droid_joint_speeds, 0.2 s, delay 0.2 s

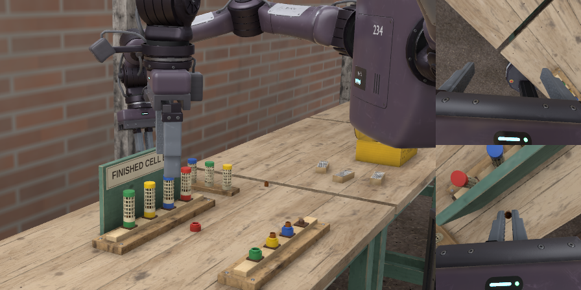R joints 100 53 -123 59 -76 34 -14, 519 -437 131, -9 28 -96, 95 32 0, 11. L joints 135 36 -134 86 -79 36 130, 538 279 323, 0 0 -100, 0 -100 0, 110. Torso joints 779. Base. Camera 626 1135 549, -17 -96 -24, -98 17 2

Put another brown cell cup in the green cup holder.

[0.59, 0.26, -0.06, 0.75, -0.13, -0.13, 0.63, 0.93, 0.00, 0.00, 0.00, 0.00, 0.00, 0.00, 0.00, 0.00, -0.001, 0.000, 0.000, 0.00]
